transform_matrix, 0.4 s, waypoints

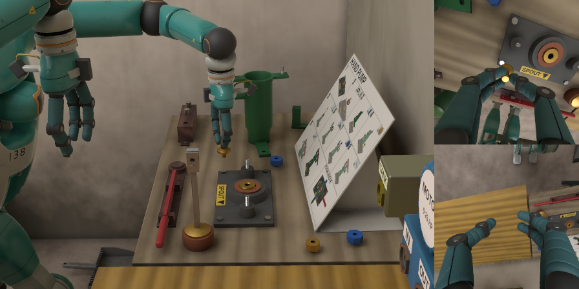R 379 -261 336, 1 1 -100, 0 100 1, 36, tips 0 -27 145, 12 26 146, -12 26 146. L 528 225 111, 0 1 -100, 39 -92 -1, 4, tips 0 12 146, 12 -8 147, -12 -10 147. Base. Camera 785 -1109 757, -18 88 -44, 98 18 -4
right matrix: -1.000 0.002 0.010 0.379 0.002 1.000 0.007 -0.261 -0.010 0.007 -1.000 0.336; gripper: 0.036; thumb: 0.000 -0.027 0.145; index: 0.012 0.026 0.146; middle: -0.012 0.026 0.146
left matrix: 0.922 0.386 -0.003 0.528 0.386 -0.922 0.013 0.225 0.002 -0.014 -1.000 0.111; gripper: 0.004; thumb: 0.000 0.012 0.146; index: 0.012 -0.008 0.147; middle: -0.012 -0.010 0.147
base: 0.000 0.000 0.000

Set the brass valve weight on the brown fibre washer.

right matrix: -1.000 0.002 0.011 0.379 0.002 1.000 0.008 -0.261 -0.011 0.008 -1.000 0.336; gripper: 0.037; index: 0.012 0.027 0.146; middle: -0.012 0.027 0.146
left matrix: 0.922 0.386 0.002 0.573 0.386 -0.922 0.012 0.158 0.007 -0.011 -1.000 0.114; gripper: 0.000; thumb: 0.000 0.007 0.144; index: 0.012 -0.005 0.146; middle: -0.012 -0.005 0.146
